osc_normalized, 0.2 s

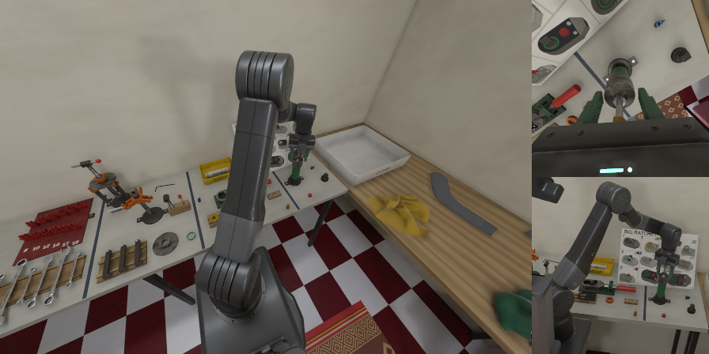R 471 -416 165, 0 0 -100, -45 -89 0, 56. Camera -78 -32 719, 64 -25 -72, -36 -93 0

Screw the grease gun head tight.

[0.003, 0.002, 0.001, 0.001, 0.001, 0.182, -0.15]
